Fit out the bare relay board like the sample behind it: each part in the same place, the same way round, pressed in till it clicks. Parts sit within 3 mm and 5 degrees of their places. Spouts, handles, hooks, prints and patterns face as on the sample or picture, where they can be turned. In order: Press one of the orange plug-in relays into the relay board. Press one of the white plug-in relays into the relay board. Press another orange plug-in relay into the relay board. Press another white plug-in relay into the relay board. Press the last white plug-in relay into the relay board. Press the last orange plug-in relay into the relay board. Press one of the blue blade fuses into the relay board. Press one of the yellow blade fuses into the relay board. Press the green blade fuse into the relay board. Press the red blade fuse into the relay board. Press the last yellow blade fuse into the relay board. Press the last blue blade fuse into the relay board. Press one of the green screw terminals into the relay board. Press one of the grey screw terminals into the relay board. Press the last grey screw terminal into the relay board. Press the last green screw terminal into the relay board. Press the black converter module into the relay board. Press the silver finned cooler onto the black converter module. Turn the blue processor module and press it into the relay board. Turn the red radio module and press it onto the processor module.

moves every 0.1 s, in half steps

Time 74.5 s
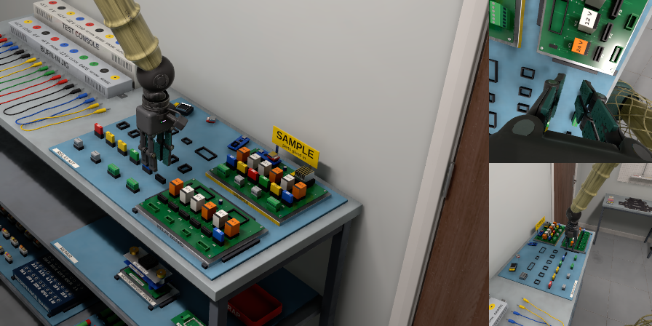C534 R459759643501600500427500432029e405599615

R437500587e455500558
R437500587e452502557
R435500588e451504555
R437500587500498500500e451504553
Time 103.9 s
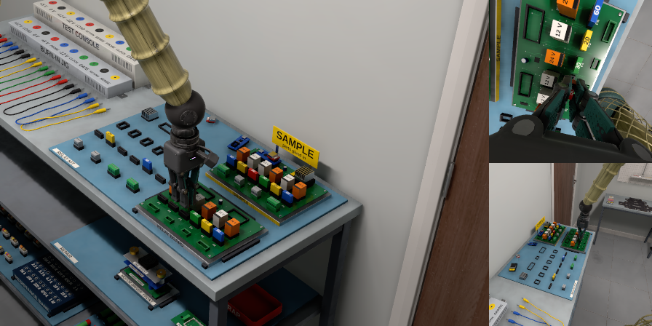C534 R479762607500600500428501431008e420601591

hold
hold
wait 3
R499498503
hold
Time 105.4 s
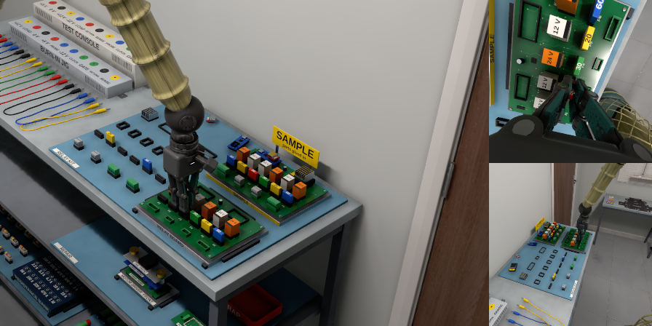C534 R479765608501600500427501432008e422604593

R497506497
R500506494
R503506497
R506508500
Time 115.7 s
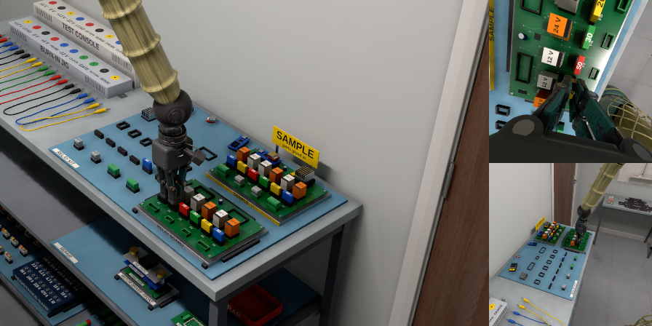C534 R472766615500600500427500431008e418602598

R504508501
R503518501
R499528503
R499530503
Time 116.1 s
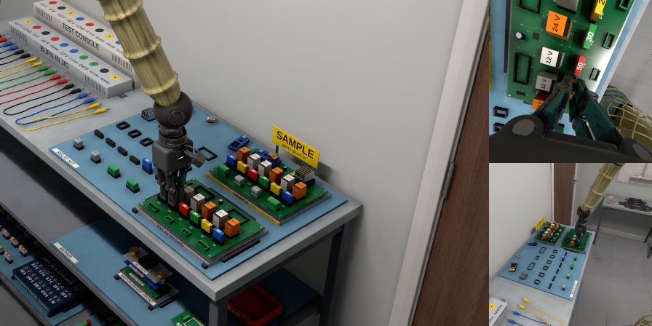C534 R472768615500600500427500432008e419604599

R500532500
R500534500
R500538500
R500540500
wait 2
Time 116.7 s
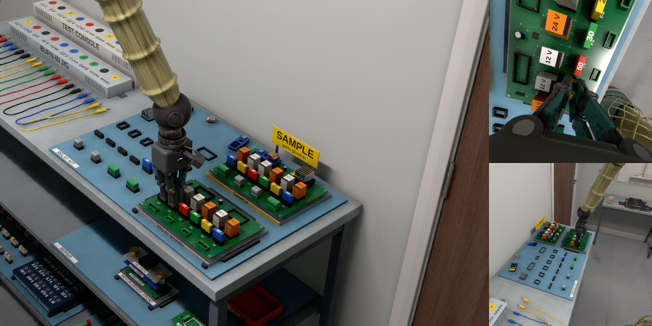C534 R472768615501600500427501432008e420604599

R500518500
R500500500
R500496500
hold
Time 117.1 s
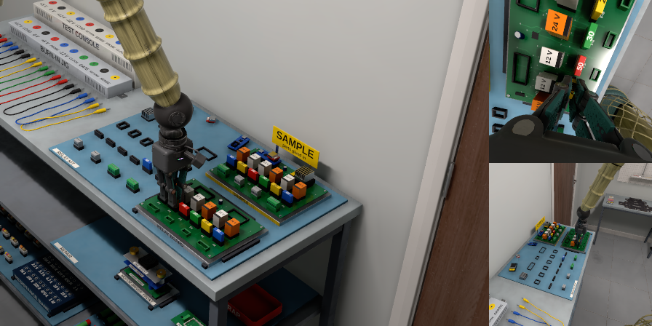C534 R472768615500600500427500432008e419604599

R501494502
hold
hold
R500494500500500500510
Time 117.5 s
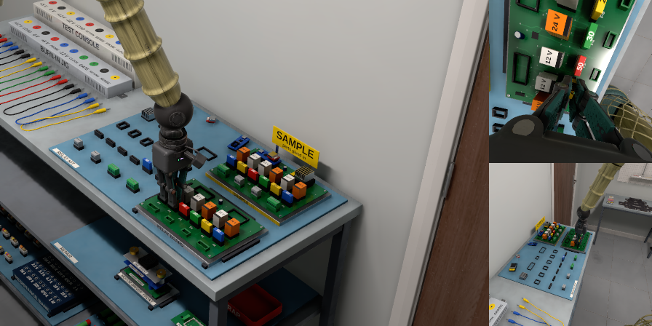C534 R472768615500600500427500432008e419604599

R500494500500500500508
hold
hold
R498498501
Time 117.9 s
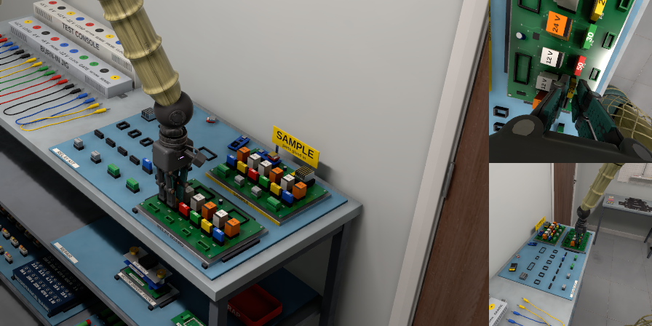C534 R472767615500600500427500432016e419603599

R499484503
R498468505
R487464524
R475470549500500500513e468480524
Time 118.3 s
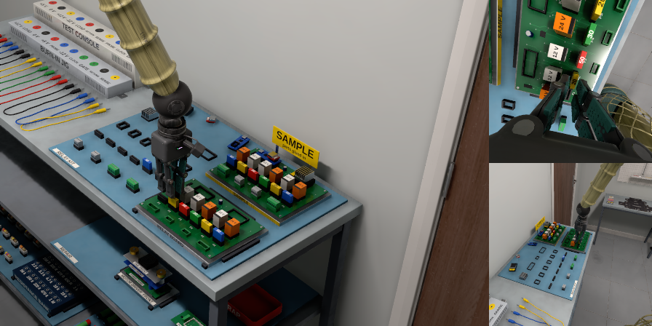C534 R471761619500600500427500432016e415600599

R465484578e465488546
R457494595e463498564
R453500603500498500500e461502571
R451500604e460504569
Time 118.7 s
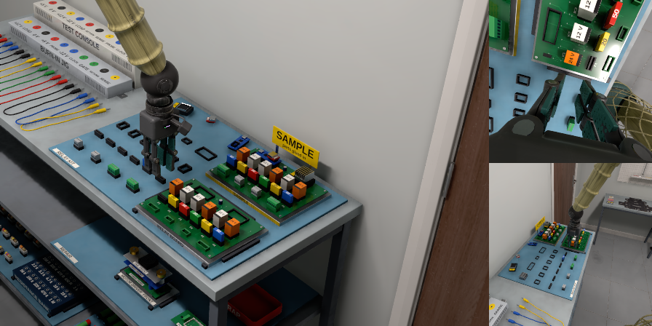C534 R461760639500600500428500431029e407599612

R454500600e461506564
R458502593e465508557
R467508575500498500500e473510545
R474512553
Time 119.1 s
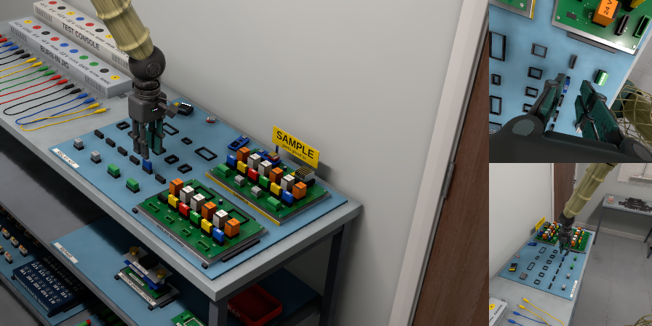C534 R453761657500600499428500430029e399601625

R486516528
R495518510
R501514502
R500508500
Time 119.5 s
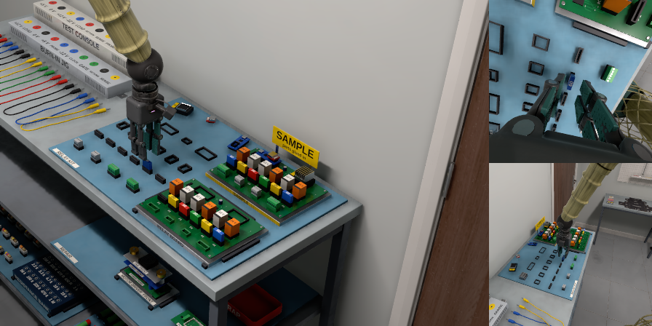C534 R452764659500600500428500430029e399603628

hold
hold
hold
hold
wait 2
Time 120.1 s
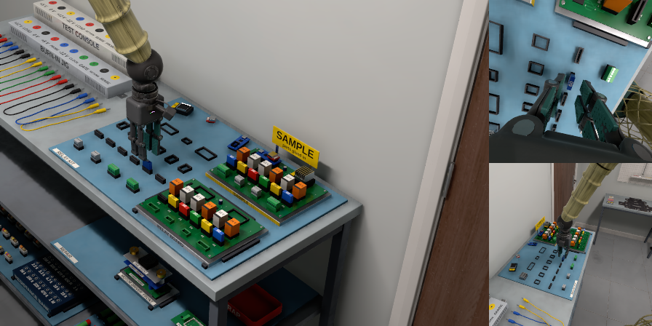C534 R452764659500600500428500430029e400603628

R500516500
R502534499
R502538499
R500530500
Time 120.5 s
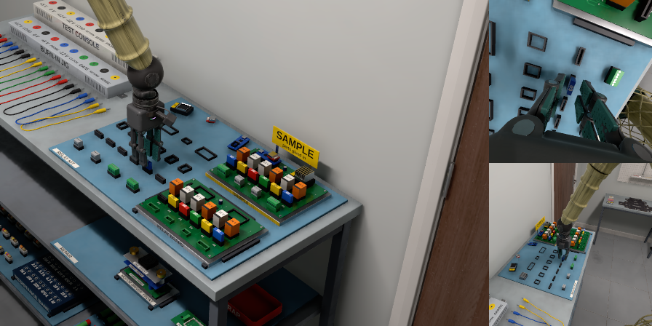C534 R452770659500600500428500430029e402607630

R498518501
R497510499
hold
R500502500
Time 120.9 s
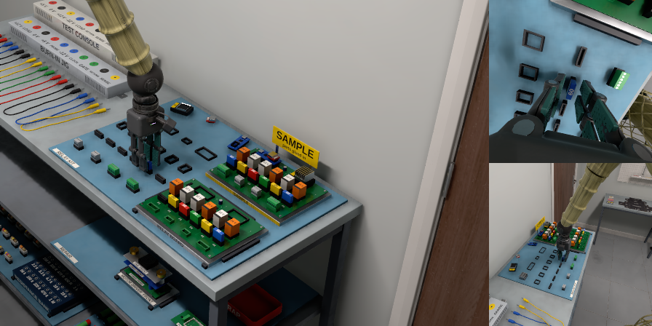C534 R452773659500600500428500430029e404609630

R500500500500500500471
hold
hold
hold
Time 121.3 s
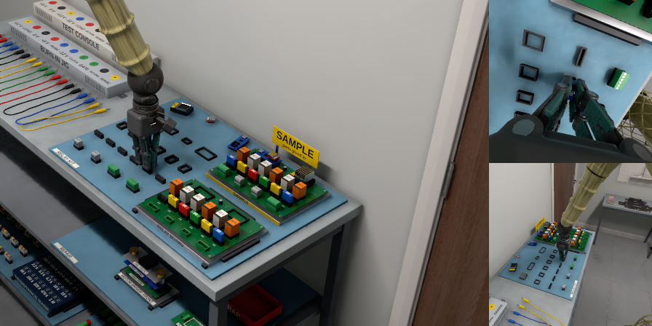C534 R452773659500600500428500430008e404609630

R500496500
R498478501
R500454500
R502436493
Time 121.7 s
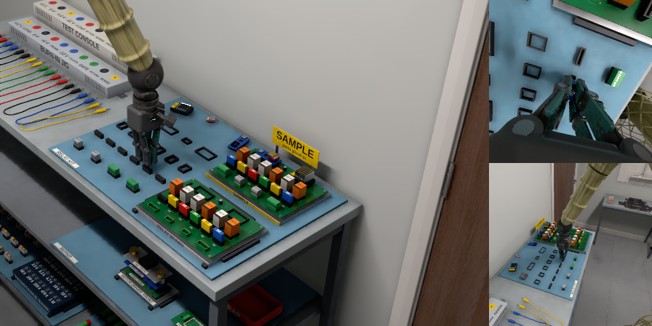C534 R452768659500600500428500430008e401606629

R505430483
R515448457
R524470430500502500500
R532488409
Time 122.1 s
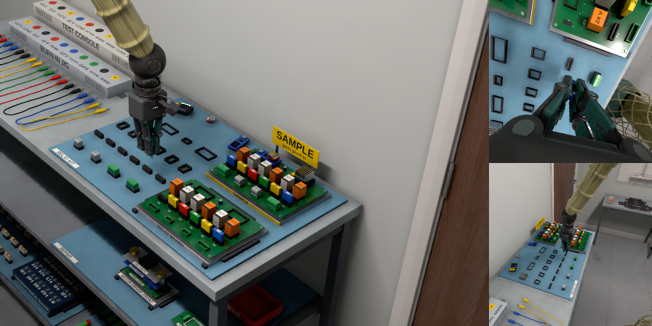C534 R455757650500600500428500431008e399598620

R537496398500502500500
R535500399
R532504409
R524510428e532504453
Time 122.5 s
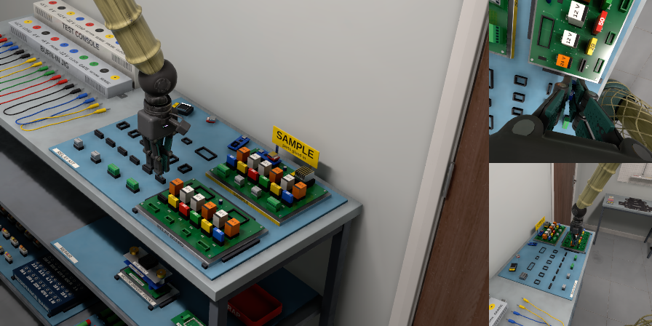C534 R463757629500600501427500431008e407596606

R516518450
R508520474
R501520491
R500512500500502500500
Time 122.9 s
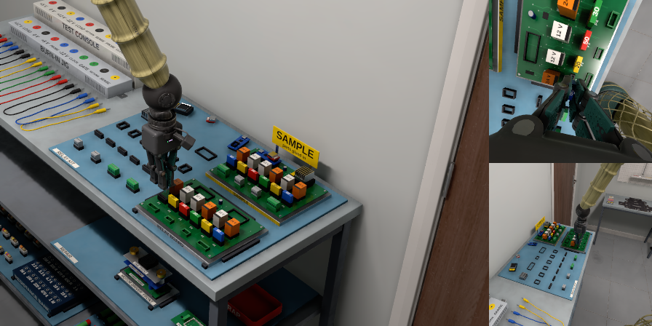C534 R465761622500600500427500431008e412598602

R499506503500502500500
hold
hold
R500500500
hold
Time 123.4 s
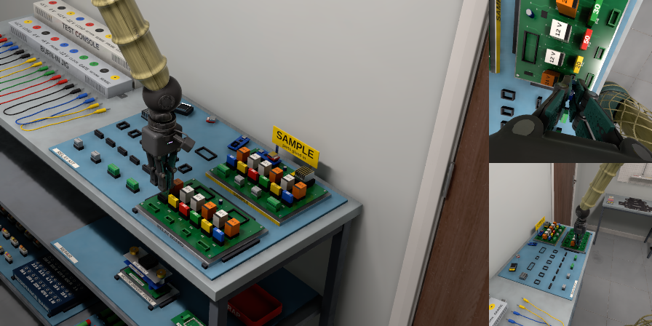C534 R466762622500600500427500432008e413599602

hold
hold
R498512501
R500522500500498500500
R501522502
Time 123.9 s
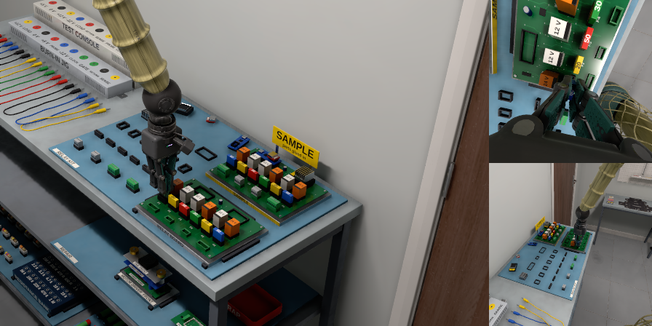C534 R465764622500600500427500432008e414600603

R499512504
R495506504
R496506499
R497506497
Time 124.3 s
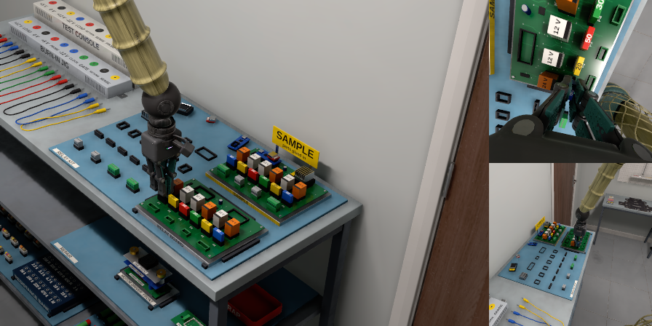C534 R465765622501600500427501431008e414601604

R500506494
R503506497
R504508501
R503518503
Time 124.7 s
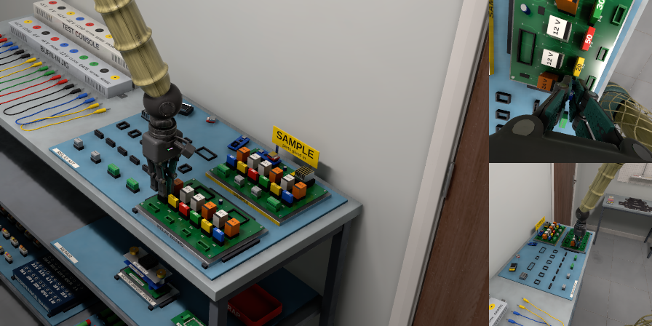C534 R466766622499600500427500431008e415601603

R499530503
R498540501
R498542501
R500542500
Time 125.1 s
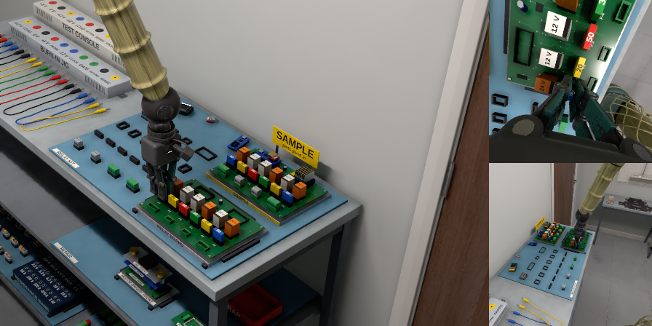C534 R465768622501600500427501431009e417603604

R500536500
hold
hold
R500516500
R500500500
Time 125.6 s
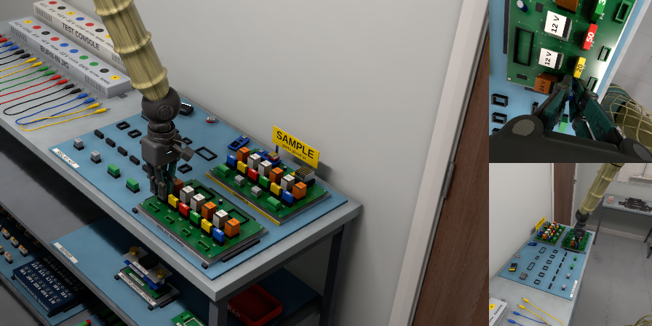C534 R465768622501600500427500432008e416603604

R500496500
hold
hold
R501496502500500500510
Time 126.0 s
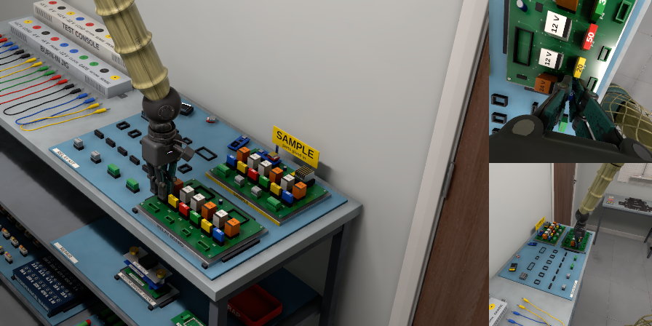C534 R466768622500600500427500431008e416603604

R501496502500500500508
hold
R497498499
R497490499
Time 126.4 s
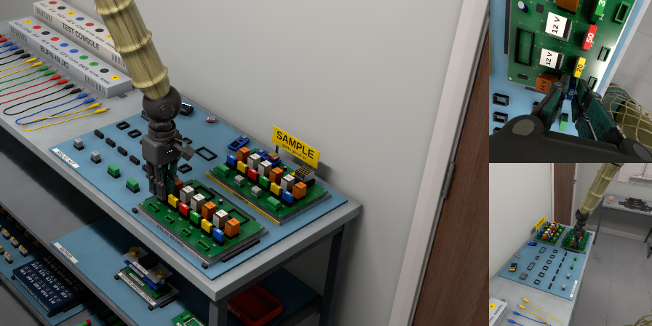C534 R466767622500600500427500431016e416603604

R500476500
R494466506
R482466515
R464474530500500500519
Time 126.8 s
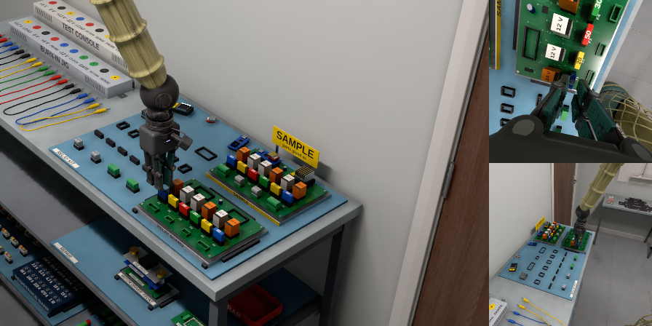C534 R463761624500600500427500431016e411598604

R442486547
R433494557
R434500555
R445506544
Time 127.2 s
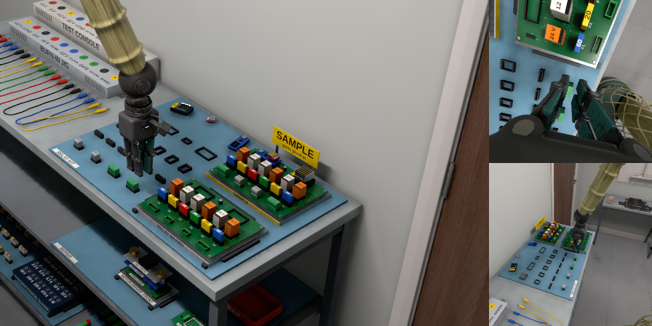C534 R449760635501600500427500431020e402595612

R462514530e492504520
R479516518e505508507
R491516505e510510503
R498514501e510510503
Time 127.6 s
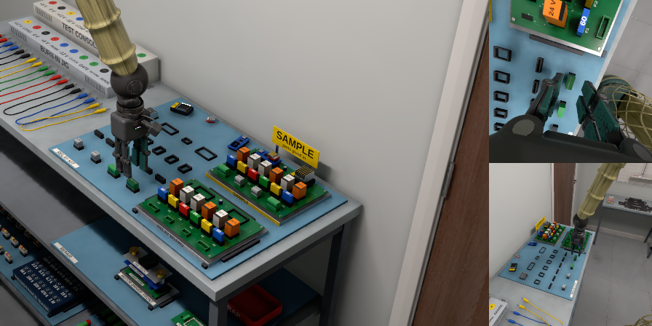C534 R446763638500600500427500431035e401596616

R498508501
R500504500
hold
hold
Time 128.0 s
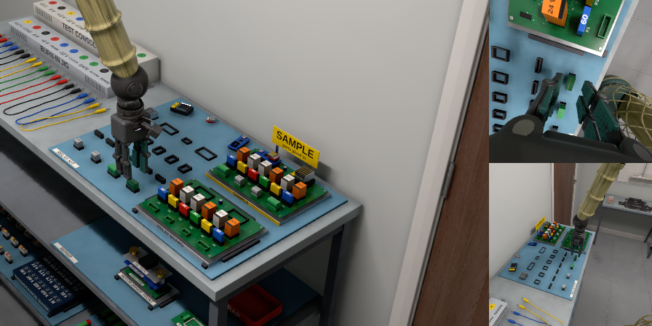C534 R446764638500600500427500431035e402597616

hold
R498520501
R500538500
R500544500
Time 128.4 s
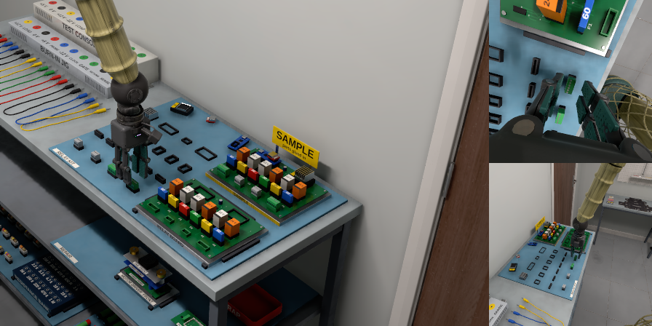C534 R446769638500600500427500431035e405600618

R502536499
R500520500
R498510501
hold
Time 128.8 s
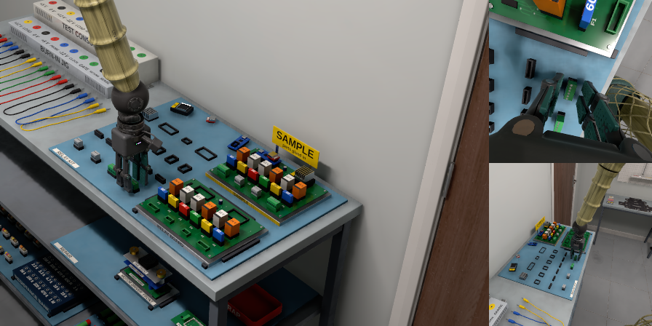C534 R446774638500600500427500431035e408604619

hold
R500500500500498500465
hold
R500498500500500500500
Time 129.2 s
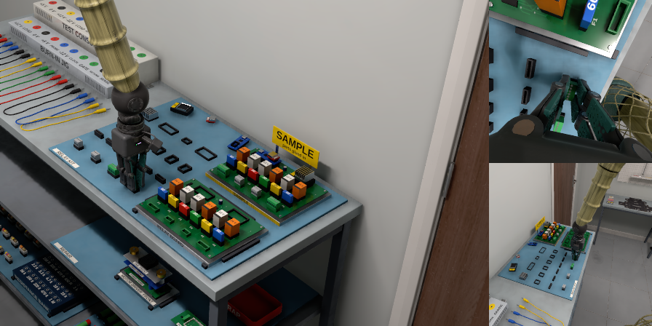C534 R446774638500600500428500431014e408604619

hold
R500496500
R500478500
R500456500
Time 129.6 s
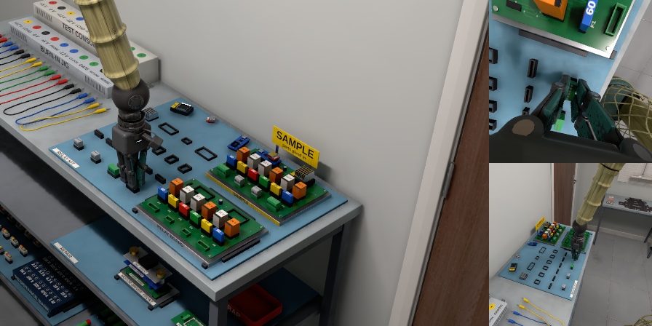C534 R446771638500600500428500431014e407603618

R502436495
R507432485
R526448464
R545470442
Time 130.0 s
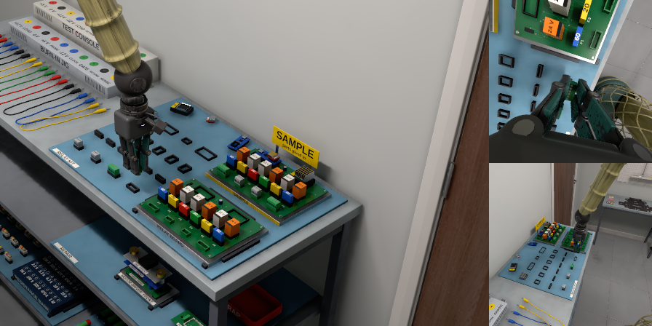C534 R450758633500600500428500431014e401594612

R561488426
R568498415
R567500413e544508432
R565498414
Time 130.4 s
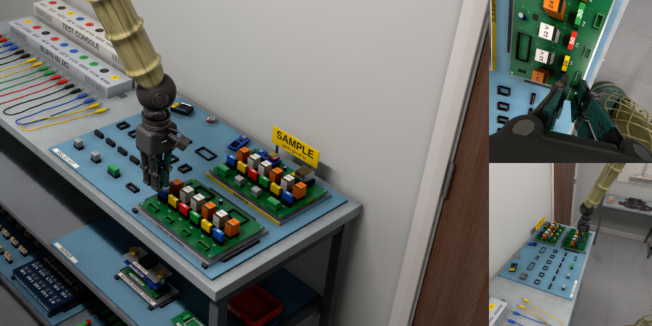C534 R464758615500600501428500431014e410594598

R567498413
R568500415
R568502415
R567500413
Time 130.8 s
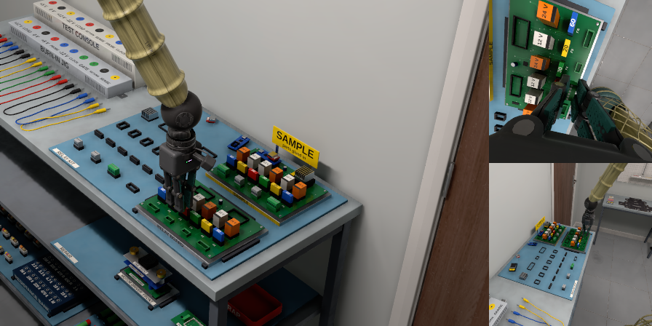C534 R480758596500600501428500431014e418597584

R564502416
R559506425
R544516443e530524458
R529524462
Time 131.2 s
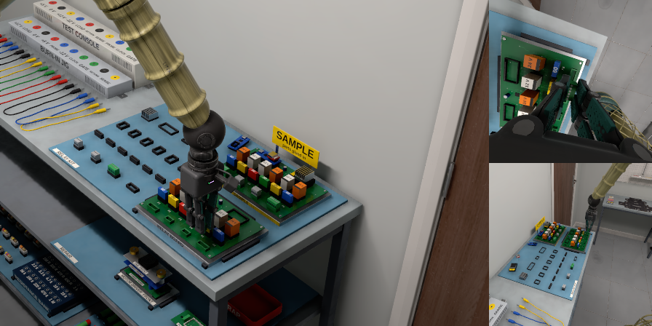C534 R491760582500600501428500431014e425602572

R513524483
R503520497
R498510501
R498506501
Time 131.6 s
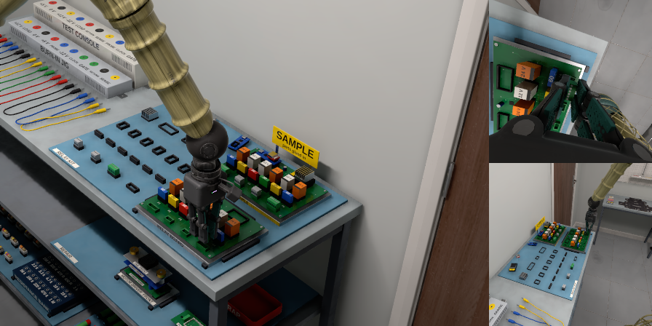C534 R492764580500600500428500431014e428605571

R498502501
hold
hold
R498510501
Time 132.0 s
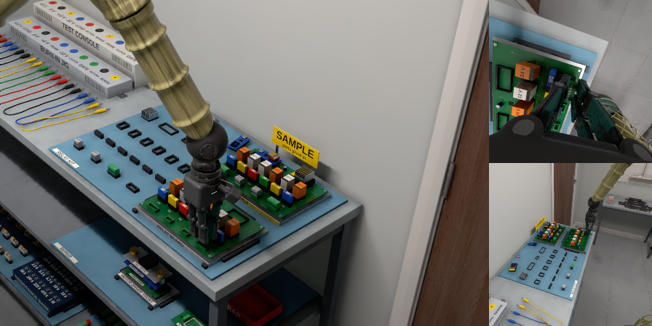C534 R492765581500600500428500431014e428606571

R498522501500502500500
R499522504
R500512506
R495506504
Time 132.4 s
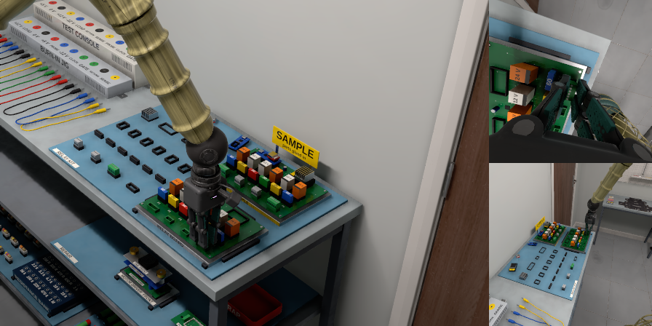C534 R492768581500600500427500432014e430608572

R494506500
R494508496
R498508494
R501508497
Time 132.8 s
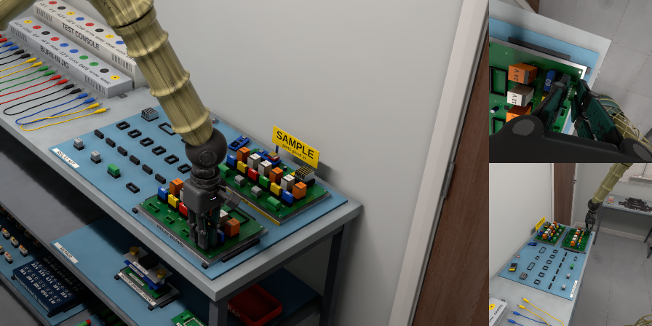C534 R492768580501600501427501432014e430608571

R505506502
R501508504
R499516503
R496522501
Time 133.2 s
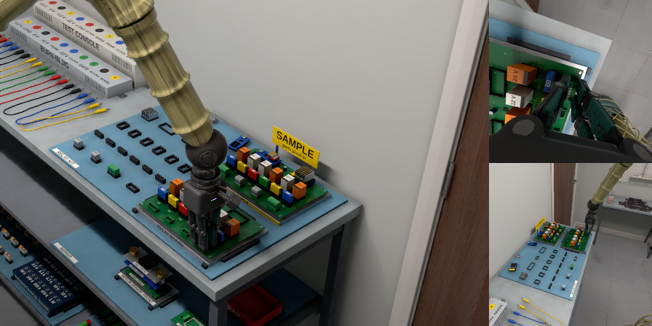C534 R492769580501600500427501432014e431609572

R498530501
R498536501
R498540501
R498542501
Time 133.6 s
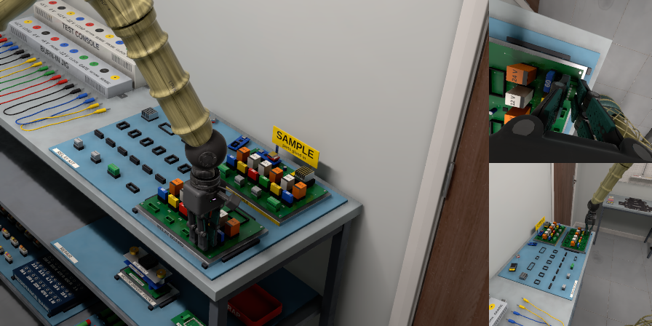C534 R492769580501600500427501432014e432610572

hold
hold
R498520501
R498500501
R498496501
